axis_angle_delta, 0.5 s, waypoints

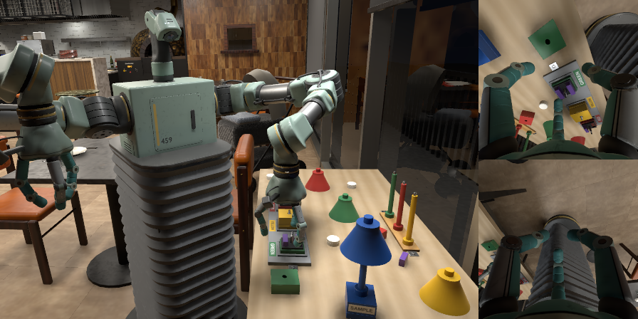R 355 -381 288, 0 0 -100, -99 -13 0, 33, tips 0 -25 147, 21 13 147, -21 12 147. L 504 79 121, 0 0 -100, -63 -78 0, 83, tips 0 50 146, 43 -25 147, -43 -25 146. Base. Camera 1052 -424 559, -78 53 -32, 57 82 -3

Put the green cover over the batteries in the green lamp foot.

right position: 0.0 0.0 0.0; rotation: 0.07 1.00 -0.01 0.1; gripper: 3.3; thumb: 0.0 -0.1 0.0; index: 0.0 0.0 0.0; middle: 0.0 0.0 0.0
left position: 3.8 -3.9 -5.1; rotation: -0.05 -0.45 0.89 0.7; gripper: 8.4; thumb: 0.0 0.0 0.0; index: 0.0 0.0 0.0; middle: 0.0 0.0 0.0
base: 0.0 0.0 0.0
